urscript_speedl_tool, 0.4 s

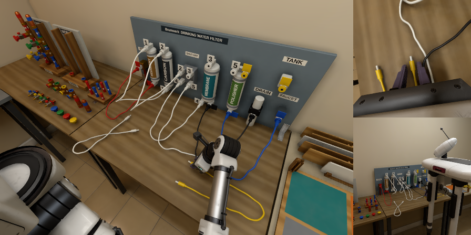R 55 655 360, -38 89 26, 58 0 82, 25. Base. Camera 684, -3 72 69, 100 4 0

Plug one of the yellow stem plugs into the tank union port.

speedl(in_tool([-0.013, 0.001, 0.027, -0.01, 0.00, 0.00]), a=5)
rq_move(254)
set_base([0.000, 0.000, 0.000])
